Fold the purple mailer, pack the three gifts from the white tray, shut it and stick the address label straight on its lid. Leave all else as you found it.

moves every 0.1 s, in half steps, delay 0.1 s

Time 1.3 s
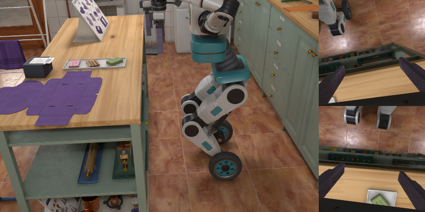C531 R483655719500600500496500400128e496599792 L497646628500600500496500400128e566598604

hold
B500500502
B500500508
B500500516
B500500523
L501500499 B500500530
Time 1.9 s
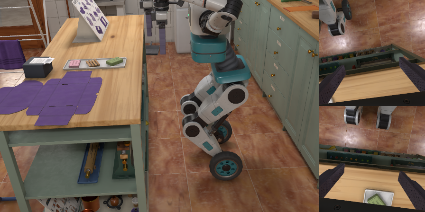C531 R483655716500600500499500400128e495599790 L501646626500600500499500400128e569598604

B500500538
R501500499 B500500545
B500500551
B500500557
B500500562
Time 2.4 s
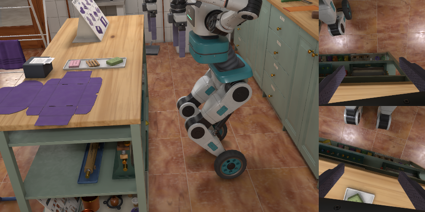C531 R487655701500600500516500401128e487599777 L520646614500600500516500401128e589598605

L503500500 B500500566
B500500570
R501500499 B500500574
B500500577
B500500579
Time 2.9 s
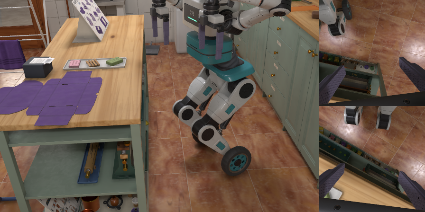C531 R499655678500600500542500409128e478599752 L554646604500600500542500409128e622598613

B500500580
B500500581
B500500581
B500500579
B500500577
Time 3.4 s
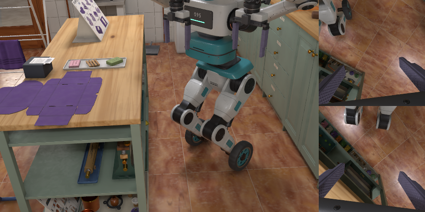C531 R519655657500600500568500427128e477599721 L594646604500600500568500427128e657598633

B500500575
B500500573
B500500569
B500500564
R499500499 B500500558
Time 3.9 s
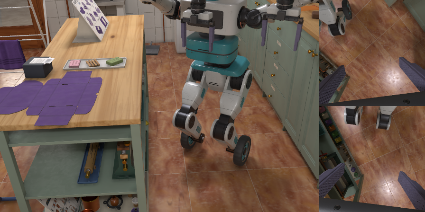C531 R543655644500600500586500449128e484599693 L630646614500600500586500449128e681598661

B500500553
B500500547
R499500501 L499500499 B500500541
B500500534
B500500527
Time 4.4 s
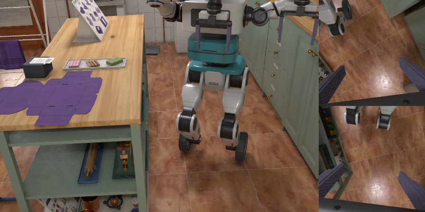C531 R559655640500600500594500466128e493599676 L650646626500600500594500466128e693598683

B500500519
B500500511
L499500499 B501500505
B507500509
R499500499 B518500521
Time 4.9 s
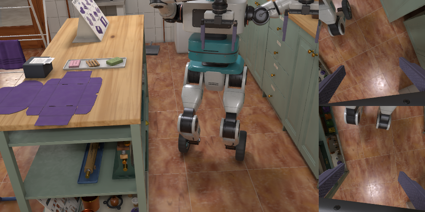C531 R564655639500600500596500471128e497599671 L656646630500600500596500471128e696598691

B531501536
L501502499 B542502549
R501502499 B550503558
B556503565
R503500500 B559504570
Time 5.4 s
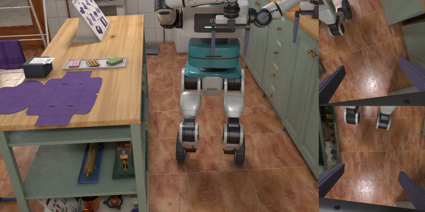C531 R576655618500600500599500488128e503599642 L668646625500600500599500488128e697598692

B560504571
B558504568
L501500501 B553503563
B547503556
B538502545
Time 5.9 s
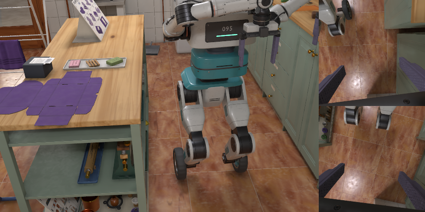C531 R598655592500600500599500512128e524599594 L685646621500600500599500512128e698598693

B527501532
R497500500 L497498500 B515500519
B505500505
B500500495
R499498501 B501500489
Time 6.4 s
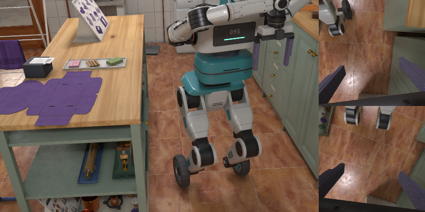C531 R609655582500600500597500522128e536599576 L693646621500600500597500522128e698598693

B504500484
B506500477
L500500497 B507499471
R499500499 B508499466
L499500499 B509500461
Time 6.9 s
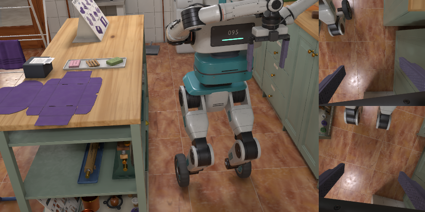C531 R602655577500600500599500514128e529599577 L689646608500600500599500514128e700598682

B510500455
B511500450
L499500499 B512499446
B513499441
B514499437
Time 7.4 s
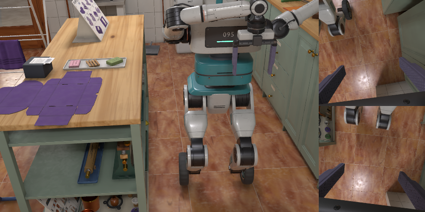C531 R587655568500600500600500497128e514599581 L678646584500600500600500497128e701597653

B515499433
R499500501 L499500499 B516499430
B516499426
B517499424
R500500500 B517499422
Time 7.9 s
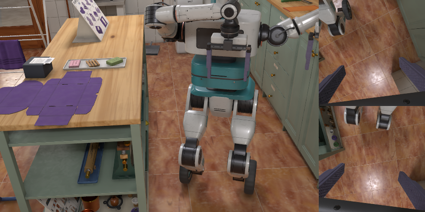C531 R558655559500600500595500468128e494599591 L649646547500600500595500468128e693597611

B518499420
B518499419
B518498418
B518498417
R499500501 B518499417
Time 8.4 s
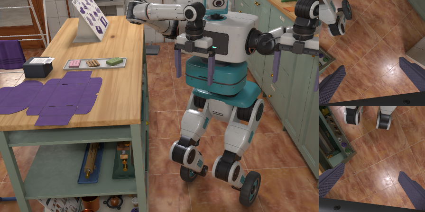C531 R525655559500600500580500440128e474599609 L608646519500600500580500440128e670597566

B518499418
B518499419
B518499421
B517498422
B516498424
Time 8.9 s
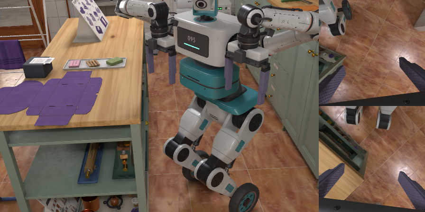C531 R494655569500600500557500418128e461599633 L560646505500600500557500418128e633597531

B516499427
B516500431
B515499434
B514499437
B512499442
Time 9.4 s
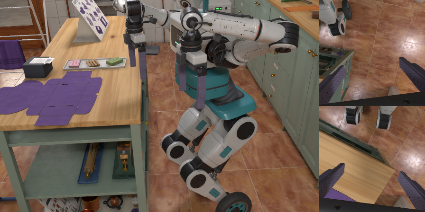C531 R471655586500600500533500406128e457599657 L517646506500600500533500406128e594597511

B511499446
R501500499 L503500500 B511500451
B510500456
B509500461
B507500467
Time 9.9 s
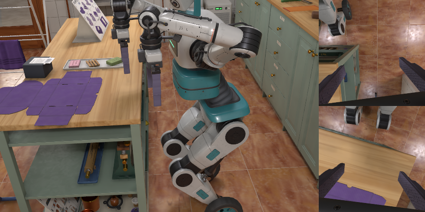C531 R457655601500600500514500401128e458599674 L488646514500600500514500401128e562597503

B506500473
L501500499 B505500479
B504500484
R501500499 L501500499 B502500490
hold
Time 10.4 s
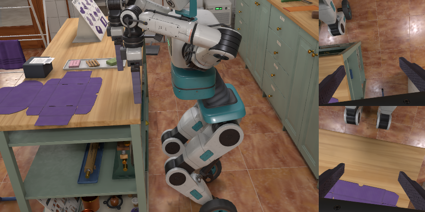C531 R452655609500600500505500400128e459599682 L475646519500600500505500400128e546597502

hold
hold
hold
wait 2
L494500500500500503500
L489500500500498506500
